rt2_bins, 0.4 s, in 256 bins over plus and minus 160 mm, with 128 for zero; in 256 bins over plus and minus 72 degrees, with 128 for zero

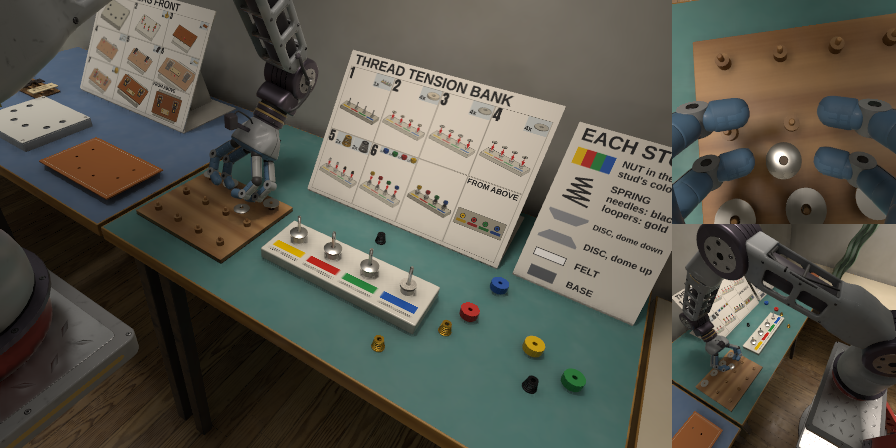R 643 115 57, -62 11 -78, 16 99 1, 39, tips 18 -28 131, 18 28 131, -18 27 131, -18 -28 131. Base. Camera 120 -429 575, 68 40 -62, 55 -84 6

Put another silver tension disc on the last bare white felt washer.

0 129 127 123 128 128 128 176 128 128 128 128 128 128 128 128 128 128 128 128 128 128 128
